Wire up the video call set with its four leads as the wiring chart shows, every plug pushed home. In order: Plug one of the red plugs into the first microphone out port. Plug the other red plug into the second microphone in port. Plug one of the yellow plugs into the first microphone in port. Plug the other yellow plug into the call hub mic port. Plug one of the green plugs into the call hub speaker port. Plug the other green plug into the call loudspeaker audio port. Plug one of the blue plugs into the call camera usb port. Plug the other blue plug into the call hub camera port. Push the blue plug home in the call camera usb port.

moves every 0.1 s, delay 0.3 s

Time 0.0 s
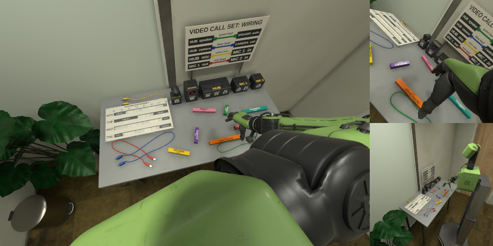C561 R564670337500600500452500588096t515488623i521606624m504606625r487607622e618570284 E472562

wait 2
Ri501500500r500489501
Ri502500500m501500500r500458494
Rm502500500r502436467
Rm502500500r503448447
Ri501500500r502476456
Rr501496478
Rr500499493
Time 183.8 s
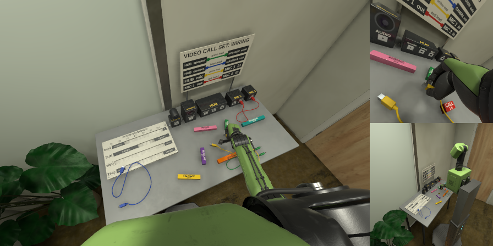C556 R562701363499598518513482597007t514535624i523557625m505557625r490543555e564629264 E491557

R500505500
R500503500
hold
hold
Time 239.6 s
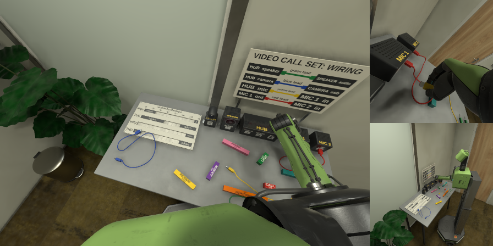C556 R627670322509598484592485465012t515533624i524560626m506560625r490543556e597613265 E491557

hold
hold
R500501499505498498500
R501502497510496496500
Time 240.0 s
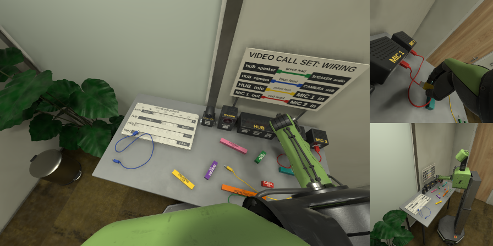C556 R627670322509598484592486465012t515533624i524560626m506560625r490543556e597613265 E491557

R502504494513495495500
R502506494513495497500
R502509496513495498500
R502511499513495500500
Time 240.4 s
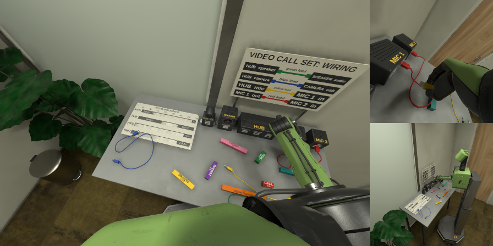C556 R627671321514599494593485467012t515533624i524560626m506560625r490543556e600612257 E491557

R503512502513496501500
R504511504513497502500
R503508504509498502500
R501505503505499501500
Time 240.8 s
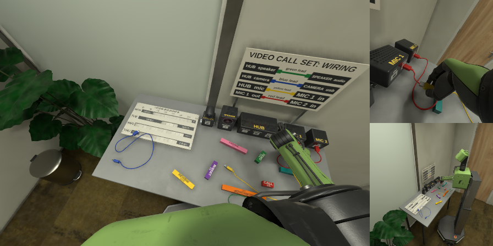C556 R628675321515598515595490472012t515533624i524560626m506560625r490543556e603610249 E491557

R500502502
R500500501501500500500
R500500500
hold
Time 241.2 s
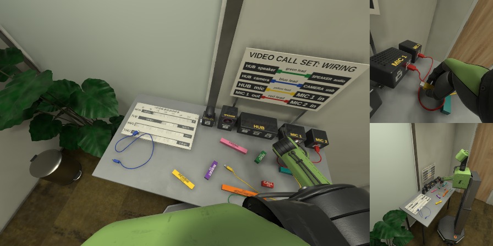C556 R629678323512596527596495473012t515533624i524560626m506560625r490543556e604609247 E491557

R500500499
R500500500
hold
hold
hold
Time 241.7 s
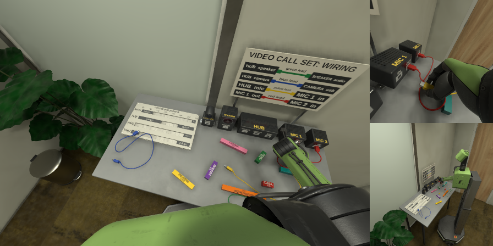C556 R630678323512595527596495473012t515533624i524560626m506560625r490543556e604609247 E491557

R504501513500500501500
R508503526
R508503529500500502500
R507502525
R505500517500499501500
R503499509
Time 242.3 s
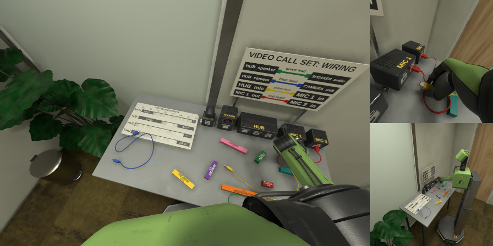C556 R632679330511596527596497473012t515533624i524560626m506560625r490543556e601612254 E491557

R501499504
hold
hold
R501500502t503523492i498487495m500489495
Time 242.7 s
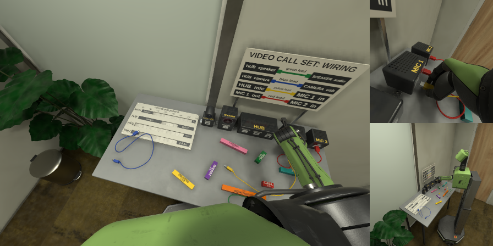C556 R633679336509596527596498474012t515533624i524560626m506560625r490543556e599613259 E491557

R502500504500500500500t503525490i498486494m500488494
R501500505
R501500504
R501499502
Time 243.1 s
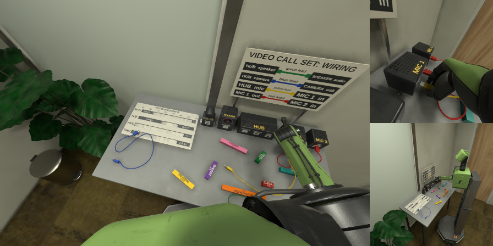C556 R634679338509596527596498474011t515533624i524559625m507560625r490543556e599613260 E491557

R501499503t504526490
R501500503
R502501503
R501499503
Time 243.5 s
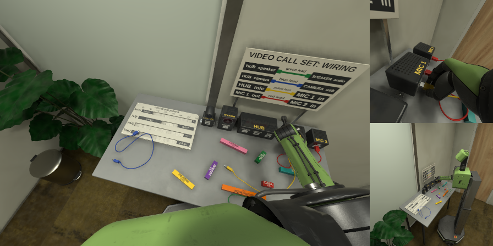C556 R634680339509596526596499474011t514533624i525558625m507560625r490543556e599613261 E491557

R500496503t507526490i497488496m498487494
R498496503
R497498504501500500500
R498500504
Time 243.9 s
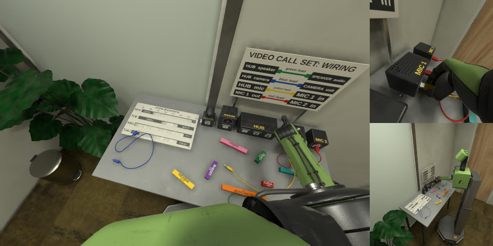C556 R635679339509596526596498474011t513533624i524558625m507561625r490543556e599613262 E491557

R500502504
R501501505
R501499505
R501498505t508526489i497487494
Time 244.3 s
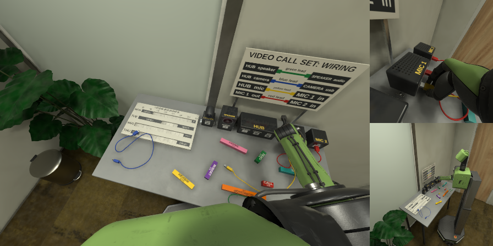C556 R634680339508596527596499474011t514533624i524559625m506561625r490543556e598613262 E491557

hold
hold
R499500500
R499501497
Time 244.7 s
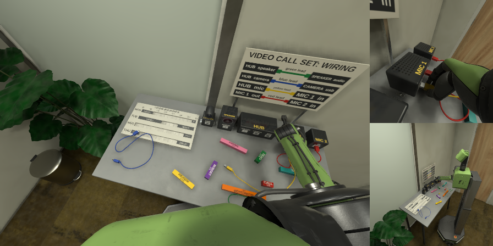C556 R634680339508596527596499474011t513533624i523559625m506561625r490543556e598613262 E491557

R500500496
R501500497
hold
R501500500t502525490i498484494m500490495
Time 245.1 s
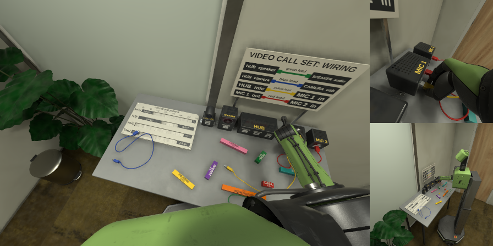C556 R634680338509596527597499474011t517533624i523560625m506559625r490543556e599613260 E491557

R501499503
R501500504
R500500504
R501499504500500500500
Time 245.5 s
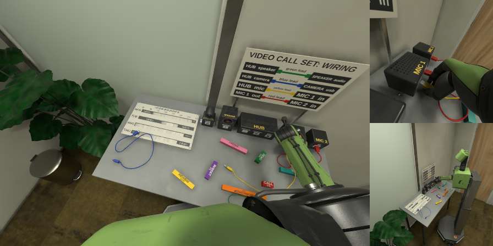C556 R635680338509596527596498474011t518533624i523560625m506559625r490543556e599613261 E491557

R501500505
R502501505
R501499505
R500496505
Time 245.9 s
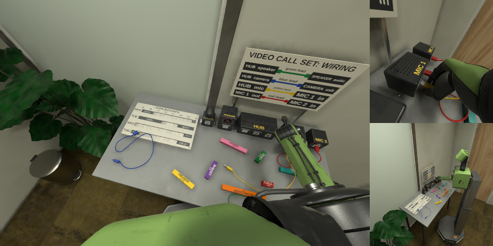C556 R635680338509596526596499473011t517533624i523560625m507559625r490543556e599613262 E491557

R499497505
R498498506t503525490i498485495
R498500506
R499502507501499501500
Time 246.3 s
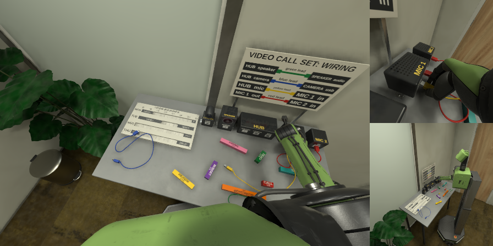C556 R635680339509596526596498473011t516533624i523560625m507559625r490543556e599613262 E491557

R501501507
R501498507
R501498507
hold
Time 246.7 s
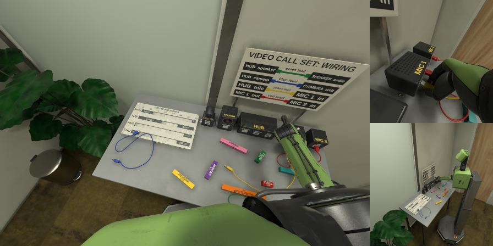C556 R635680339508596526596499473011t516533624i523560626m506559625r490543556e598613263 E491557

hold
R499500502501500500500
R499501498
R497499498t502525490
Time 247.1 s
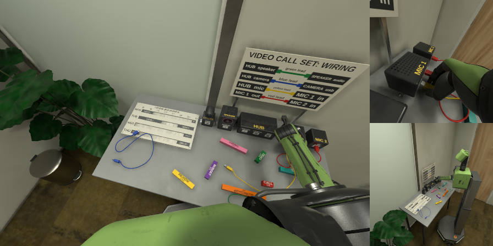C556 R635680339508596526596499473011t515533624i523560626m506559625r490543556e598613263 E491557

R495496499
R497497500
R500499501
R501500503
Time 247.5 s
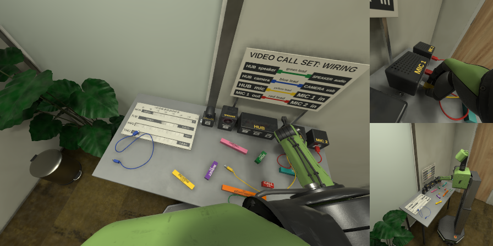C556 R633679338509596527596499473011t516533624i523560626m507559625r490543556e599613260 E491557

R501500503
R501500503
R500499503
R500500502
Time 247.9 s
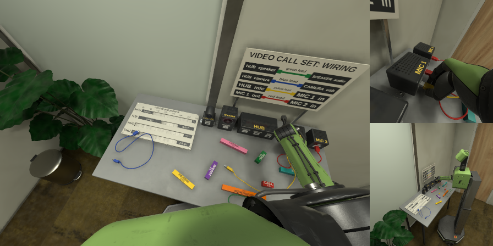C556 R634679338509596527596499473011t516533624i523560626m507559625r490543556e598613261 E491557

R501500502
R501499502
R500497502
R499497503
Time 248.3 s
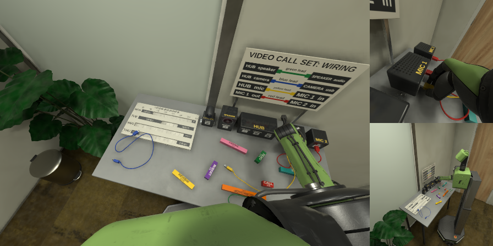C556 R634680339508596527596499473011t515533624i523560626m507560625r490543556e598613262 E491557

R497498503
R497500503
R499501503501499500500
R500500504
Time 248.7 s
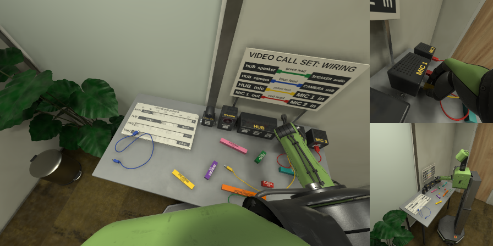C556 R634679340508596526596499473011t515534624i523560626m507560625r490543556e598613262 E491557

R500499504
R500499504
R500499504
hold
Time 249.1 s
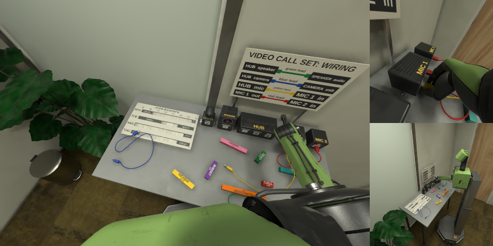C556 R634680340508596527596499474011t515534624i523560626m507560625r490543556e598613263 E491557

hold
R499499503500500500500
R499499506501504501500t504535483i497480491m498483492
R499500509501508502500t505539479i497478489m498481490
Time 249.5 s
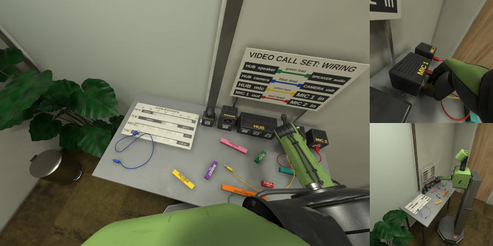C556 R634680340508596527596499474011t515534624i523560626m507560625r490543556e598613263 E491557

R499500510501508502500t506540479i497476489m499480490r500501500
R499499511501505502500i498476489
R499498513502503501500t508540478m495479488
R498497514502502501500t508541477i496478490m494480489
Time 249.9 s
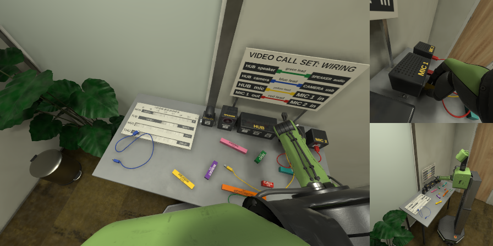C556 R634680342509596526594501465010t513534624i522559625m509560625r490543556e596614268 E491557

R497497513
R497497511
R498498511
R499499512502498501500
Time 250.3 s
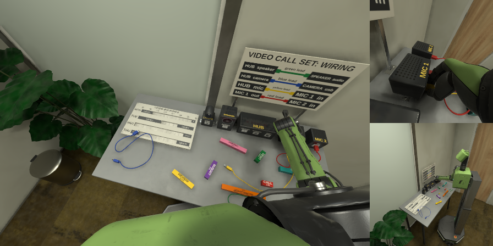C556 R634680343508596525592502460010t511536623i523559625m511561625r490543556e594613271 E491557

hold
hold
R499499513
hold
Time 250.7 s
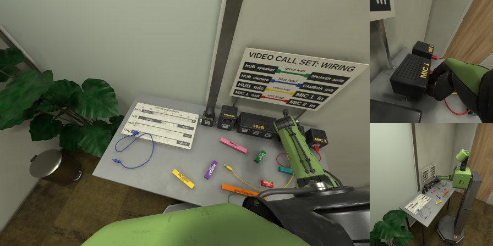C556 R635680344508596525592502460009t510536623i523559625m511561625r490543556e594613272 E491557

hold
R499499512
R499499510502496500500
R499498508502494499500
R499499506502494499500
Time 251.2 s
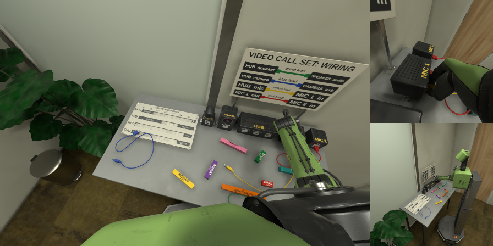C556 R635680344508597525592503460009t509536623i522559625m511561625r490543556e594613273 E491557

R499499504501495499500
R499499504
hold
hold
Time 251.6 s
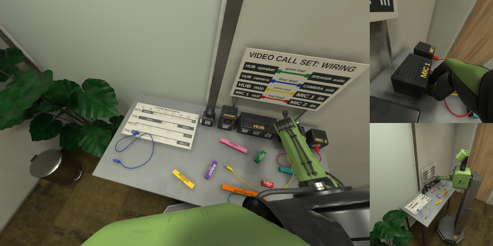C556 R635680343508596526594501465010t510535623i522559625m511561625r490543556e596613269 E491557

R499500503t504522492i499488496m496489496
R500500501t499500500i500499500m500499500
R500500500t500499500i500501500m501501500
R499501499t500498500i499503500m502503500
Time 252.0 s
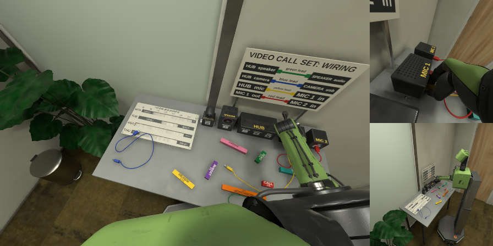C556 R635680343508596526594501466010t511535623i523559626m510561625r490543556e596613268 E491557

R499501499500500500500t500497499i499504499m501504499
R499500498t501494500i500506500m499505500r500499502
R499495497500500499500t503494501m498503500r500498506
R498489495500500498500t503496501i501503500m498501500r500497507
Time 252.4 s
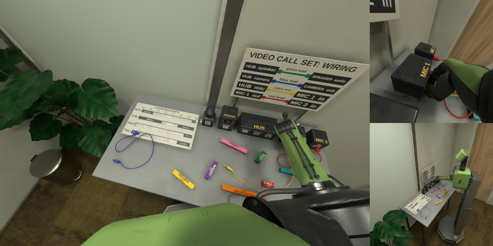C556 R635680342508596527594501467016t511532624i523562626m511564625r490543556e596613267 E491557

R496481490499500496500t503499501r500498506
R494475484499501495500m498499500r500499504
R493476476500501494500m498500500
R491481471500501494500r500500502
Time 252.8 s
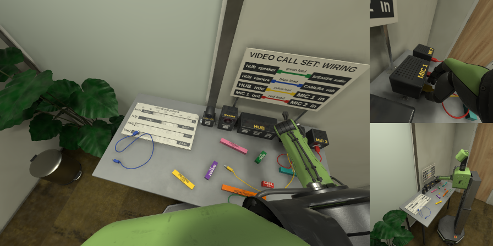C556 R634675339512596526594498467026t514526624i523567625m509567625r490540563e599612263 E491557

R493489477500500496500m499500500
R495495487
R497499495
hold
